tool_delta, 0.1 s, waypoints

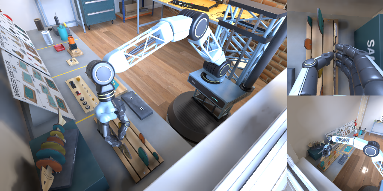R -96 585 338, 17 91 -38, -82 -9 -57, 0, tips 0 -13 175, 30 10 177, 0 10 178, -30 10 178. Camera 1439, 2 71 71, 100 -2 0

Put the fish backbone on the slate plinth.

R514502469501500500501t500517492i500492497m500492496r500491496
